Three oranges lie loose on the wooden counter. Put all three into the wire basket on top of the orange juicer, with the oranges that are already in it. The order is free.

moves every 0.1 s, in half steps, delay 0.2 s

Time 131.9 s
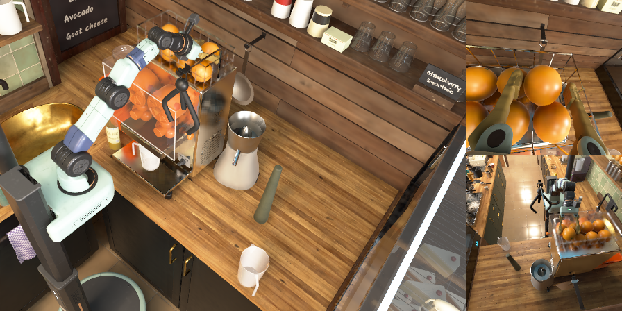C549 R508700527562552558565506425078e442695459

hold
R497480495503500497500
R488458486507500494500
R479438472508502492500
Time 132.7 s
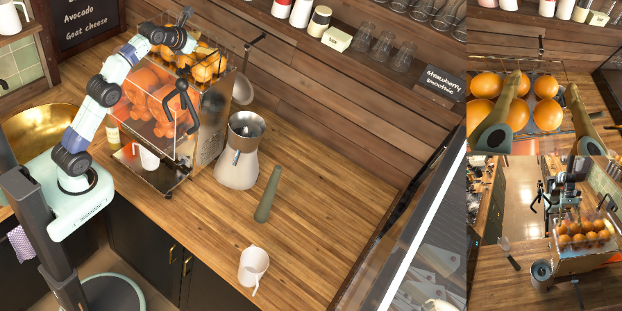C549 R504688522565546560565507424078e438689454

R410484452498504519500
R413494457498502519500
R425498463498502517500
R443500471497500513500
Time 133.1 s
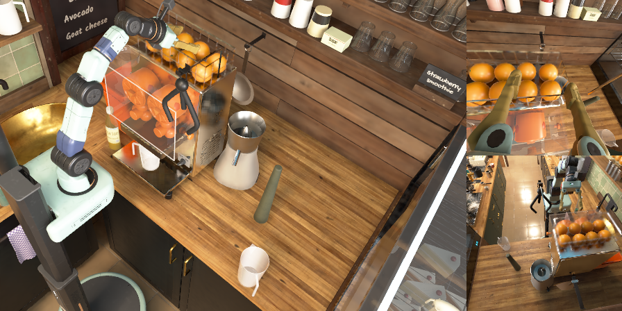C549 R488681511563552558562511422078e427682444

R460502479498500511500
R479504489
hold
hold
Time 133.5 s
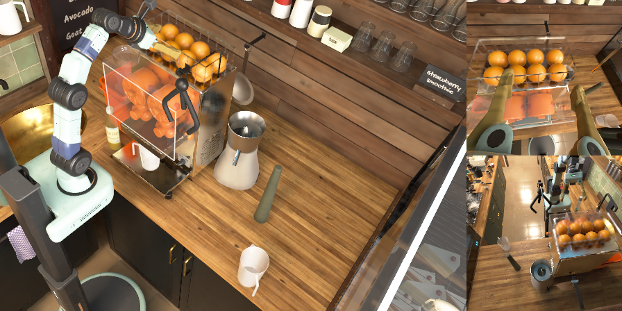C549 R475680504559558557560516422100e421679437

R500500500
hold
R495508495499506504500
R487518489498514511500
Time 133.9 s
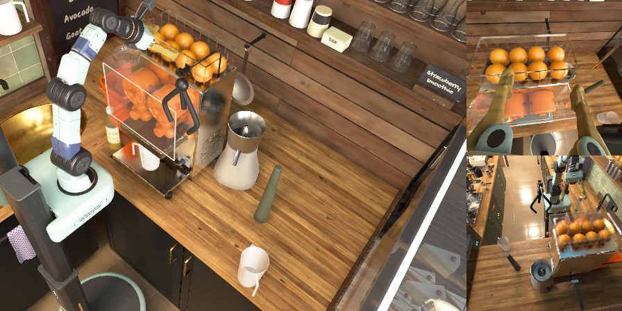C549 R474681504558559557560517421100e421679437

R477530483499522515500
R473538476500526516500
R470542470498530519500
R469544466499534521500
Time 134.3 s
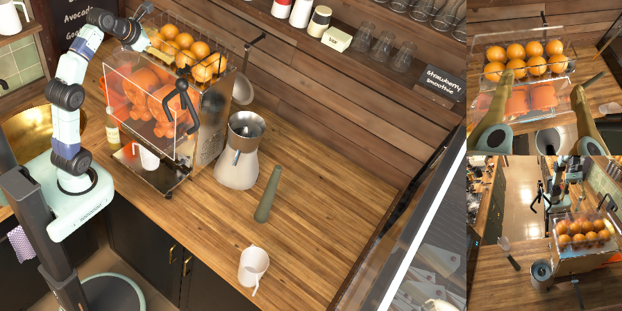C549 R472684502559562551551520416100e419679436

R471546464498536519500
R472546461498536517500
R472548460498536517500
R473548455500536516500
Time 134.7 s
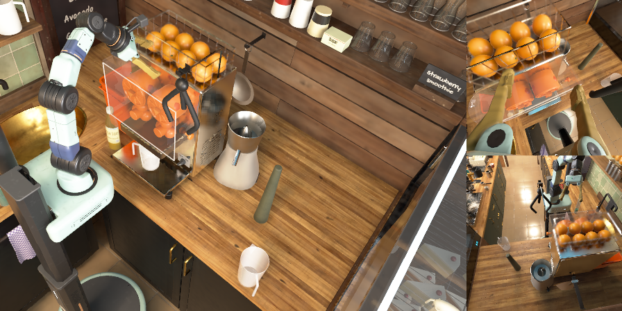C549 R465693495561570536527525407100e417678432

R472548453500536516500
R474546453500536516500
R476546452497536515500
R478548454497538513500
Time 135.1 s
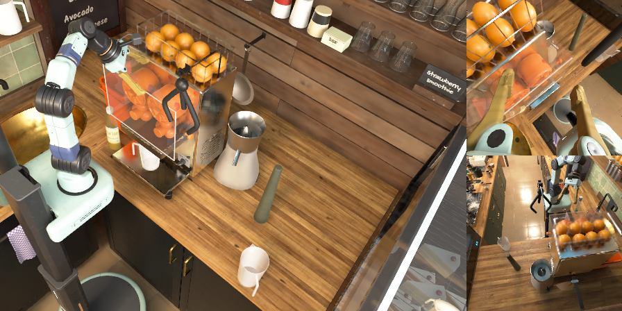C549 R459703486560577521499526404100e416678428

R481552455499538513500
R482554459501538512500
R486556460500538510500
R489558464502538510500
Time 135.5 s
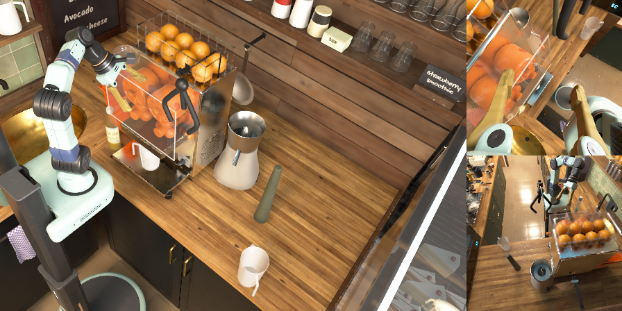C549 R455713476556582504471525408100e416678425

R494560468504538509500
R499562471504538507500
R504562472506538507500
R508562473508538506500
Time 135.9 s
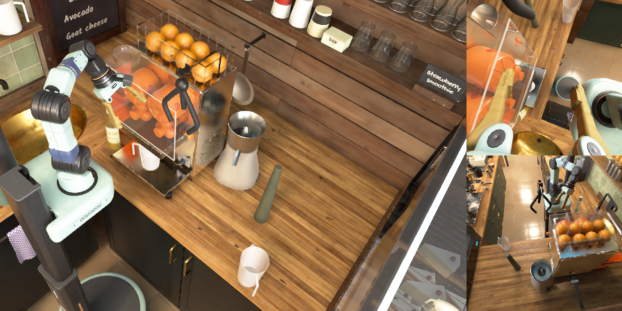C549 R452726469550586491445524420100e415679423

R515560470512536505500
R519556469513536503500
R525552467513536503500
R529550466515536501500
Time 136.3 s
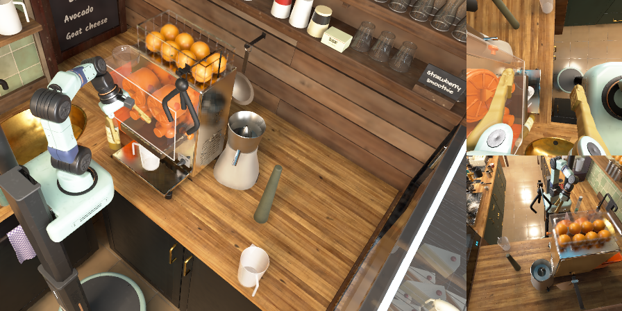C549 R454739463543589483424525440100e415679424

R531546466516534500500
R533540465518534498500
R535534465520532497500
R535528467519532495500
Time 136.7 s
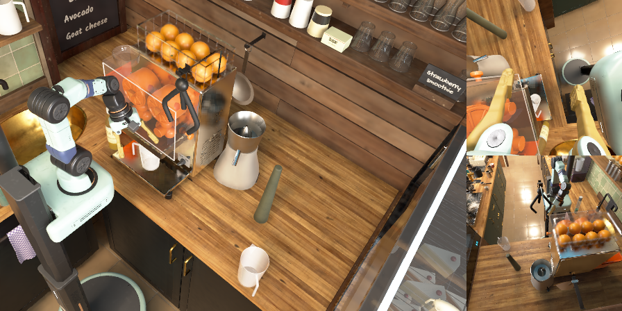C549 R460750456537591483411529464100e414679425

R538522470519532493500
R541520474521532493500
R545514475521532493500
R547510474520530491500
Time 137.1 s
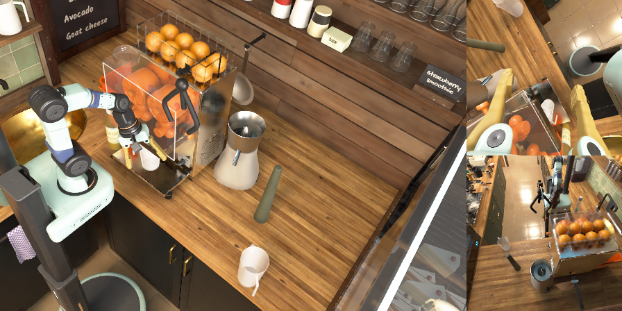C549 R467757449535593487407535492100e413678426

R554508475519530487500
R555508474519530487500
R557506474519530487500
R559506471519530485500
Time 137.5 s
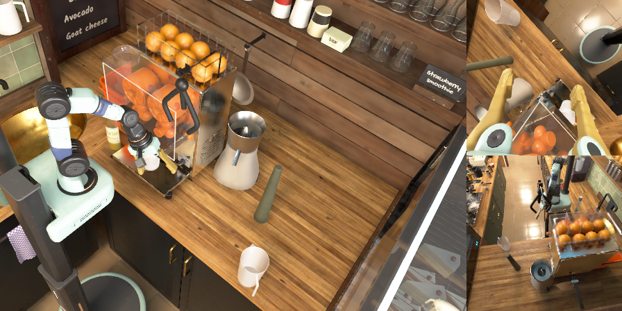C549 R477760443538592493410539519100e415678429

R561508471519530485500
R563508470519530485500
R563510470519530483500
R562510468519528483500
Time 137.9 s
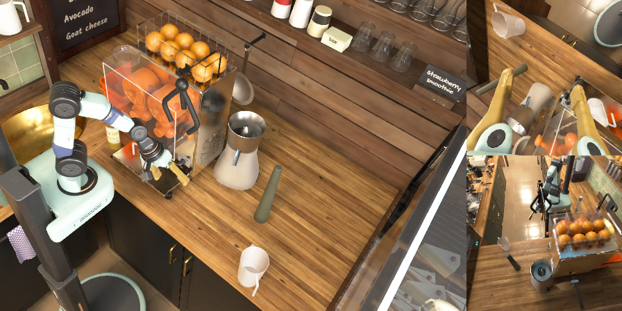C549 R489762437545589497421541544100e423679431

R562510466520528483500
R563510464520528481500
R563510462520528481500
R562508460518528481500
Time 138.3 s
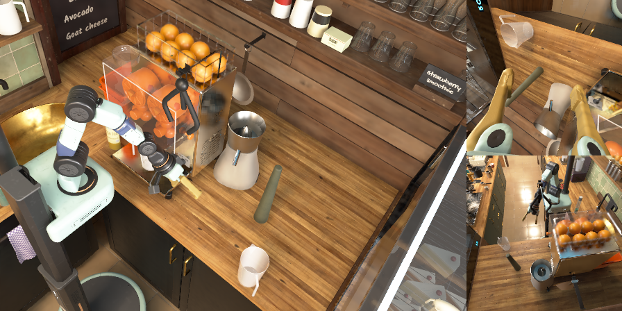C549 R501765431554584499437541566100e432681430

R562508460520528481500
R562508458520526481500
R560508459520526481500
R558506461520526479500
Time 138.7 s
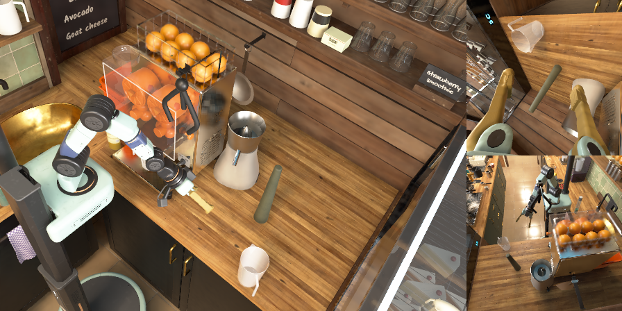C549 R514768424564577499458536583100e442685427

R558506461520528479500
R557506462520528479500
R557506464520526479500
R555506464518526479500
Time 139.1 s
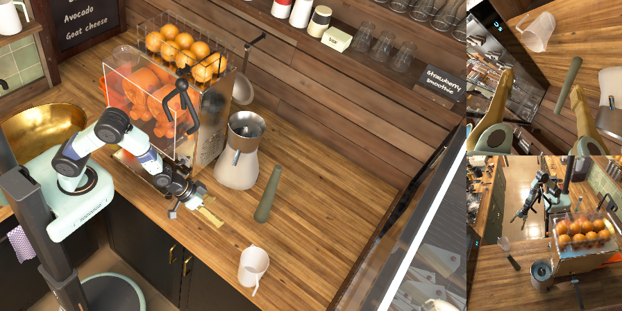C549 R526770416573568496480527594100e451691423

R555504464518526479500
R553504464518526479500
R546504468516524480500
R539502474514522482500
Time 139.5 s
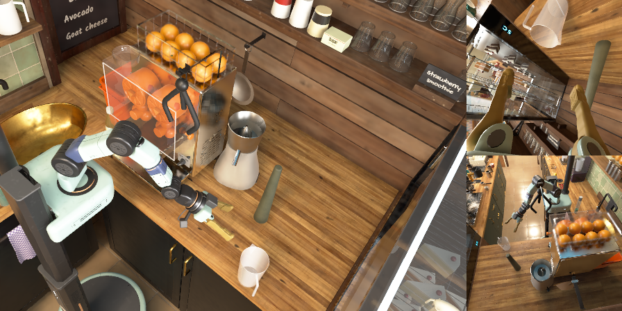C549 R537772408581558490502514599100e458698420

R530500480511518487500
R521500487508512490500
R513500495
hold
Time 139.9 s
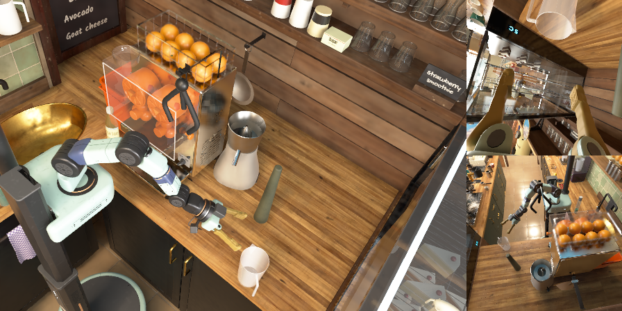C549 R545773401585549482519502598100e463705419

R500500500500500500500
hold
R500500500
hold
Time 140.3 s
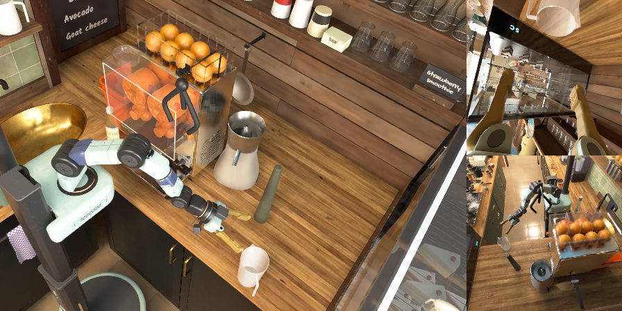C549 R547773401586547481521500598100e463707419

R500506502e500506502
R500516502e500516500
R500526500e500528500
R500536500e500538500
R500544500e500544500
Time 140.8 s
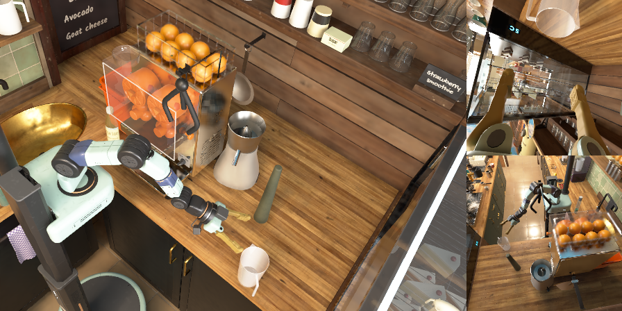C549 R547775401586547481521500598100e463708419

R500554500e504552499
R500552500e504550499
R500546500e502544500
R500538500e500540500
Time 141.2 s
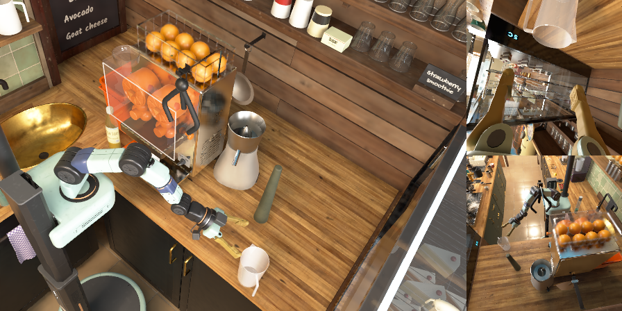C549 R547784401586547481521500598100e464717419

R500538500e500540500
R500542500e500542500
R500542500e500542500
R500542500e500542500
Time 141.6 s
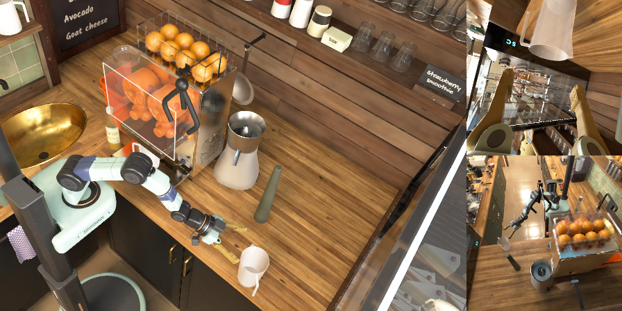C549 R547793401586547481521500598100e464726419

R500540500e500540500
R500538500e500540500
R500538500e500540500
R500542500e500542500
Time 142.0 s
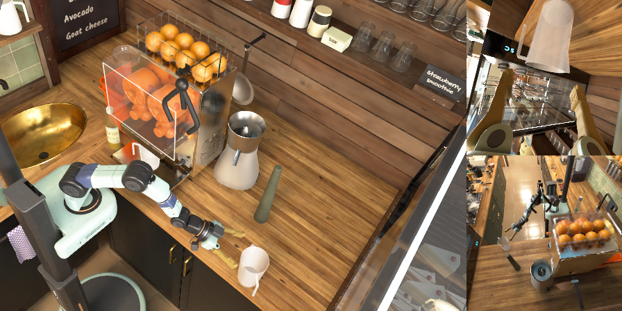C549 R547802401586547481521500598100e464735419

R500542500e500542500
R500542500e500542500
R500540500e500540500
R500538500e500540500
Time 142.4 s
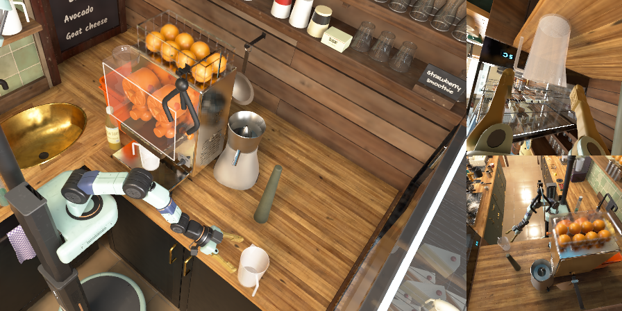C549 R547811401586547481521500598100e464744419

R500540500e500540500
R500540500e500540500
R500534500e498538500
R500526500e494530501
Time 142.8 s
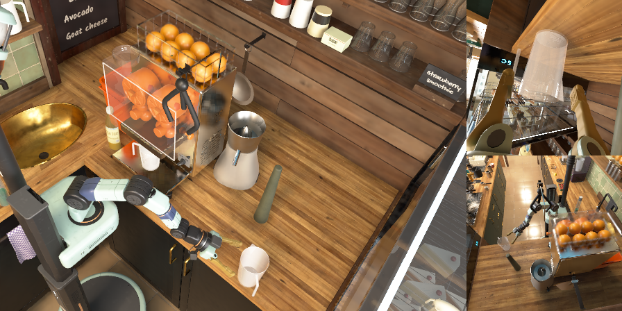C549 R547819401586547481521500598100e464753419

R500514500
hold
hold
hold
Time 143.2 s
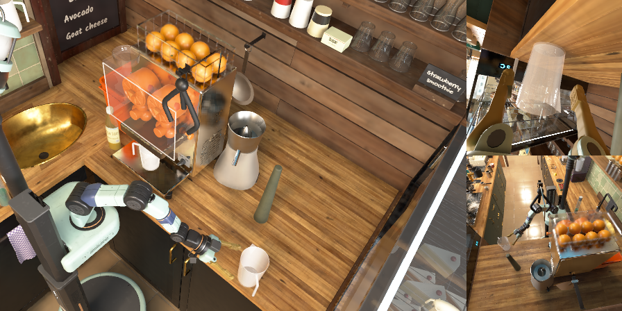C549 R547825401586547481521500598100e463759419

hold
hold
R516512498
R535522493
R547522491
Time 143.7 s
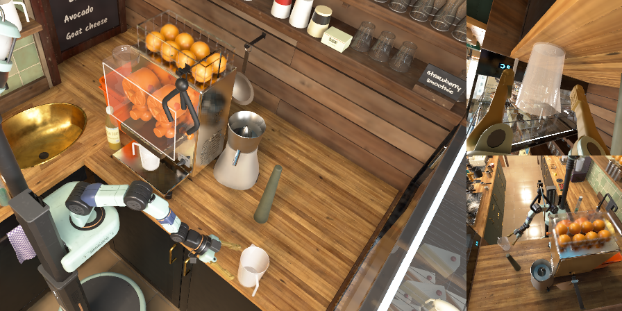C549 R547825401586547481521500598100e463759419

R549516490
R543508492
R535502492
R531498492
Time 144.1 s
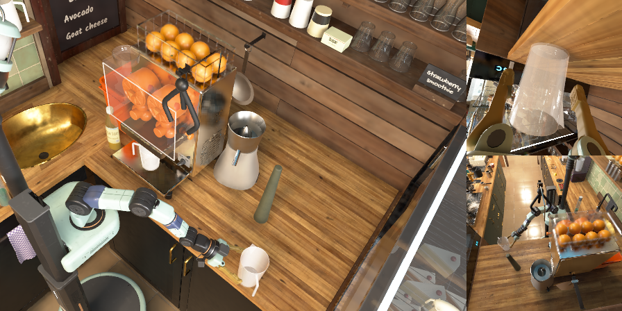C549 R556829399586548481521500598100e467768418

R527498493
R516500496
hold
R500500500
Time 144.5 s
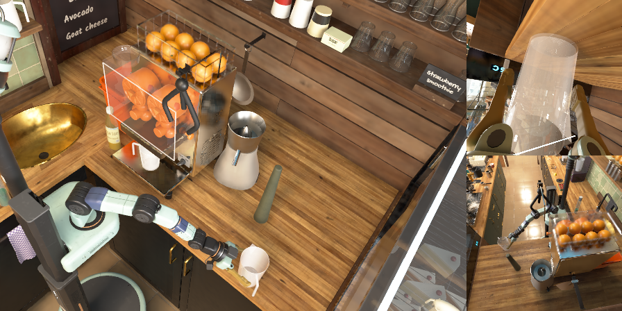C549 R563829397586548481521500598100e469775418

hold
R500500500500500498490
hold
R500500500500500500500
hold
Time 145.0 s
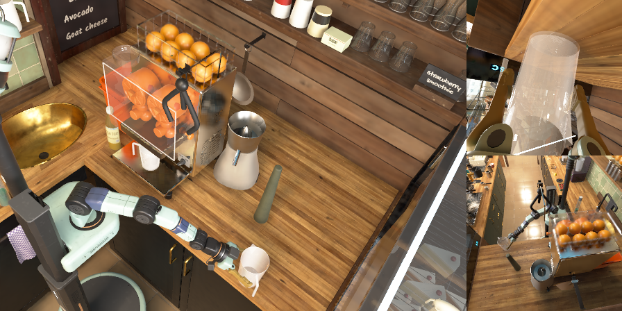C549 R563829397586547481521500598100e469776418

hold
hold
hold
R499494504500500500490
R499490513500498500500
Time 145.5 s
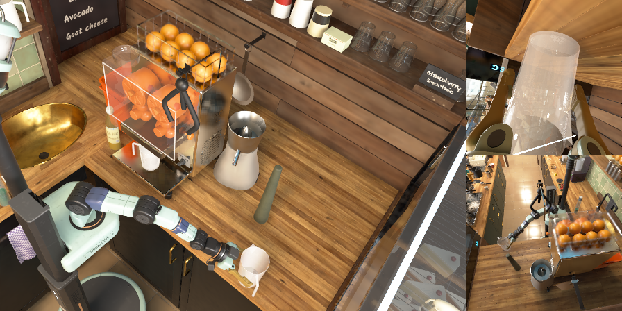C549 R563829397586547481521500598098e469776418

R497486532500494500500
R495490555500490500500
R491492582500484500500
R488494602500480500500
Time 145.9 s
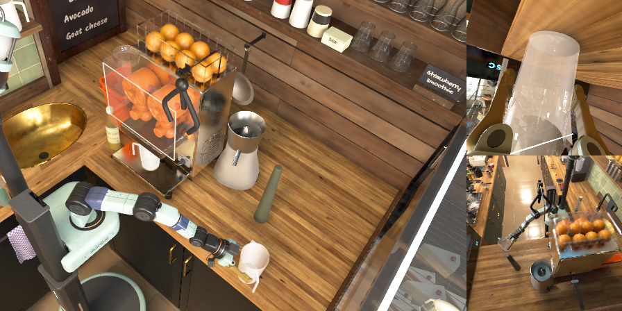C549 R563827402587547483519500598098e469774419

R484496613500478500500
R481498616500476500500
R479500616500476500500
R477500617502476500500
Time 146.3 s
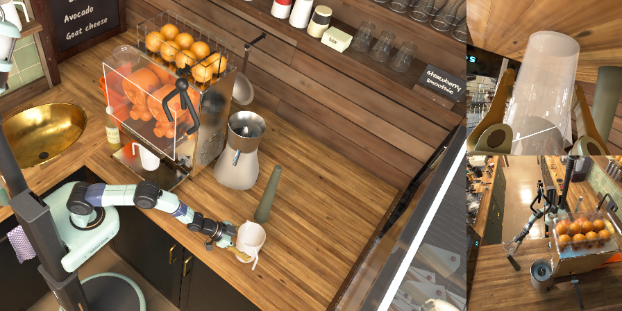C549 R560826423588547495505500600098e468767426

R473500616502474500500
R471500616500474500500
R468500615500474500500
R466500613500474500500
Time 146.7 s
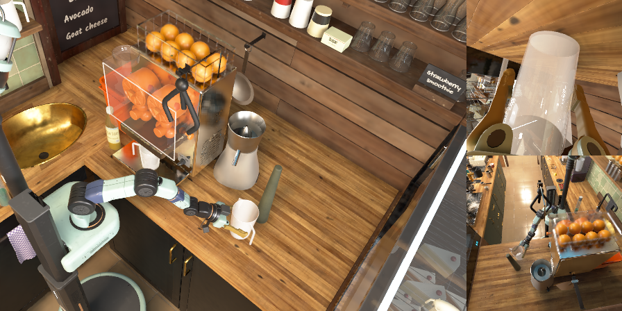C549 R555827447588547510488500599098e467764435

R462500608502474501500
R463500602502476501500
R469502586500480500500
R475504568500484500500
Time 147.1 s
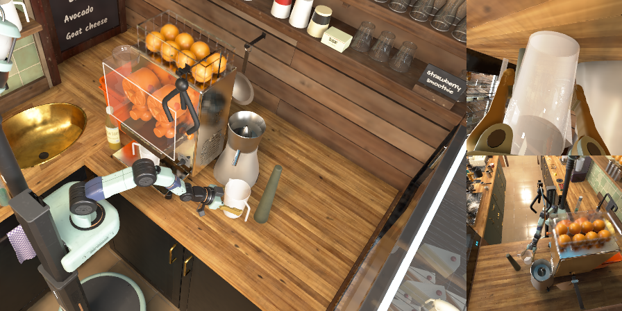C549 R547827469585547525471500596098e464762443

R482506545500488500500
R488506528502492500500
R495504512
hold
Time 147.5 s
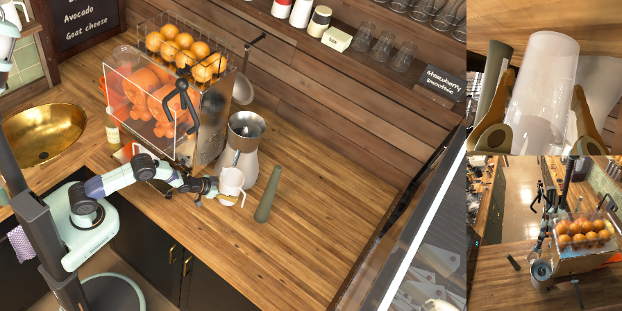C549 R543828482582547533462500592098e462762449

hold
R500500500
R499502502
R497506505
R497508505500498500500
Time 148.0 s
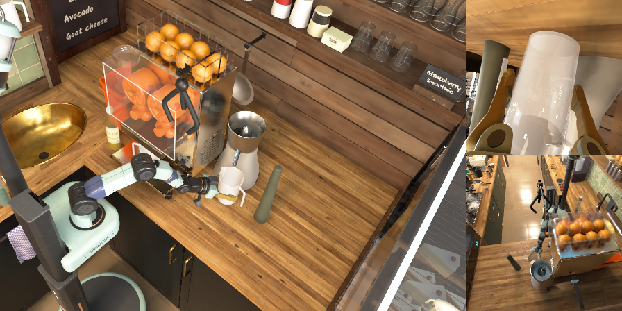C549 R542828483581547535461500592098e463763449

R499510502
R500510500
R500500500500500500510
hold
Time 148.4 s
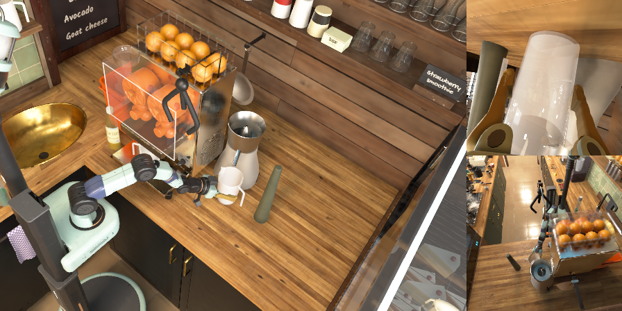C549 R542829484581546535460500592098e463764450

hold
hold
hold
hold
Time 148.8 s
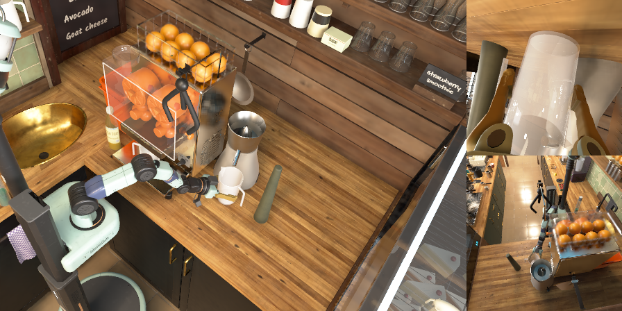C549 R542829484581546535460500592099e463764450

R493500496
R484500494
R472498488
R461498483
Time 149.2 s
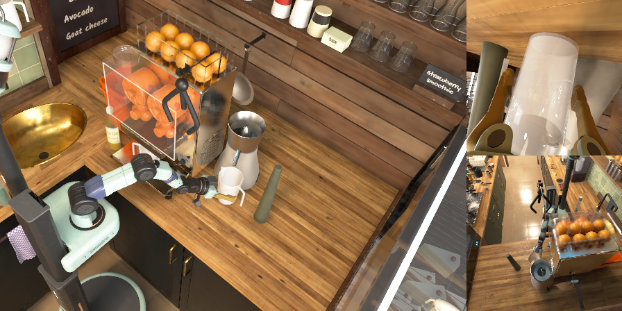C549 R541829483581546535460500592100e463763449

R449494477
R440488473
R433480471
R433474471
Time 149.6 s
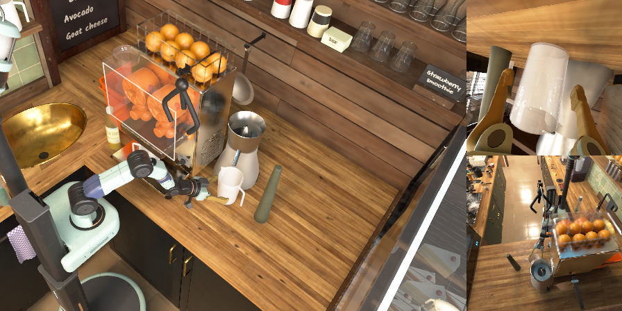C549 R532828480581546535460500592100e460758448

R444474474
R458478481
R477486491
hold
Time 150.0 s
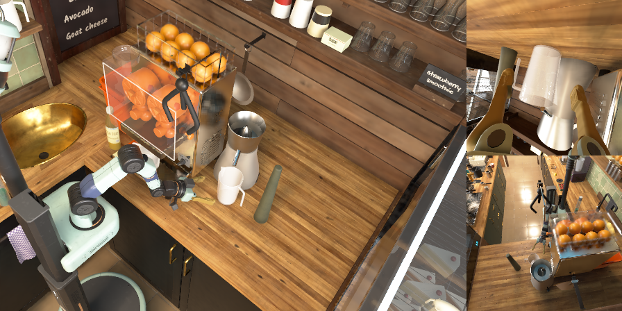C549 R519823474581546535460500592100e454749446

R500500500
hold
hold
hold
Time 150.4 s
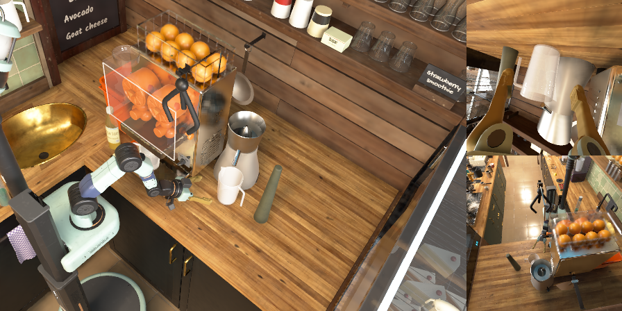C549 R517822473581546535460500592100e452747445

hold
hold
hold
hold
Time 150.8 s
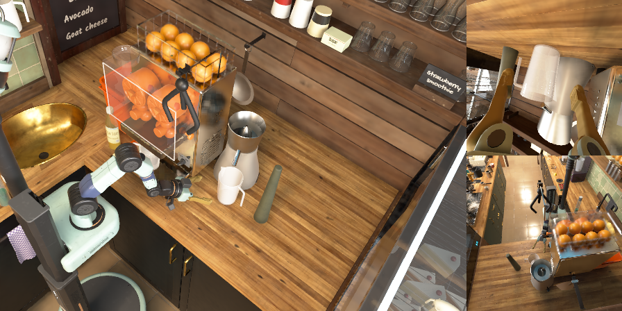C549 R517822473581546535460500592100e452747445

hold
hold
